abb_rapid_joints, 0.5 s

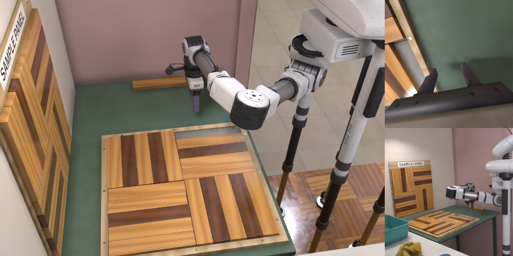R joints -41 100 84 128 -101 -93 -81, 584 -133 59, 1 8 -100, -11 -99 -8, 57. Torso joints 537. Base. Camera 904 984 977, -20 -72 -67, -96 27 0
MoveAbsJ [-41.0,100.3,84.0,127.9,-101.0,-93.1,-80.6], vmax, fine, tool0;
g_MoveTo 57.4;
Set_torso [536.6];
Set_base [0.0,0.0,0.0];

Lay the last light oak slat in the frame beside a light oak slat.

MoveAbsJ [-20.8,99.7,86.6,112.0,-99.7,-91.5,-84.9], vmax, fine, tool0;
Set_base [0.0,-0.1,0.0];
